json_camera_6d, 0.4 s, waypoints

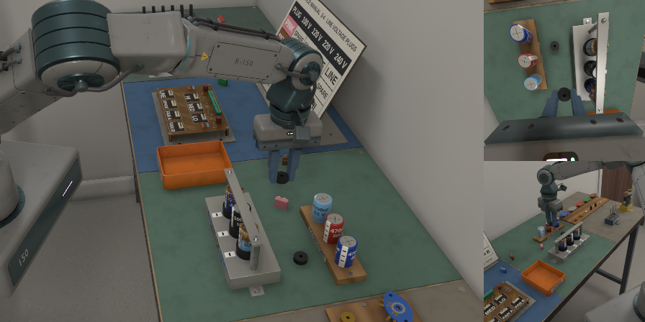R 74 25 1006, -5 80 59, -97 9 -22, 23. Base. Camera 1592, 4 -81 -59
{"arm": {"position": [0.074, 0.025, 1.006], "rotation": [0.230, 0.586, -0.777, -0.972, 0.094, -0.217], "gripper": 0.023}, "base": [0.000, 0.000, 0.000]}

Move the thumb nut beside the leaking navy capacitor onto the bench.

{"arm": {"position": [0.089, 0.083, 1.038], "rotation": [-0.512, 0.491, -0.705, -0.858, -0.338, 0.388], "gripper": 0.015}, "base": [0.000, 0.000, -0.001]}
